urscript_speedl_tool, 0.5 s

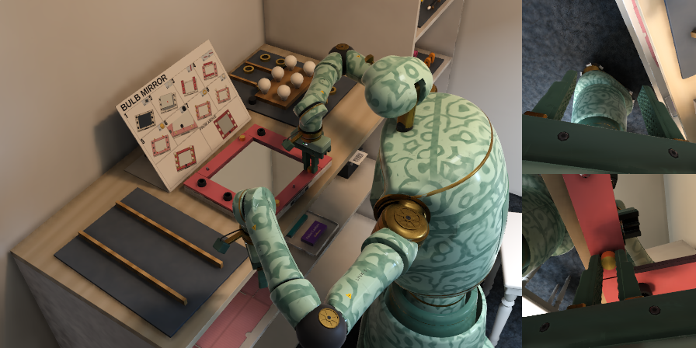R 85 1200 1316, 1 100 0, -78 1 62, 16. L -62 1100 864, -1 100 1, -25 -1 97, 72. Base. Camera 2029, -4 68 73, 100 5 0

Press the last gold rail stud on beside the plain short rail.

speedl(in_tool([0.000, 0.002, -0.002, 0.01, 0.00, 0.00]), a=5) # right
rq_move(184) # right
speedl(in_tool([0.000, 0.000, 0.000, 0.00, 0.00, 0.00]), a=5) # left
rq_move(88) # left
set_base([0.000, 0.000, 0.000])
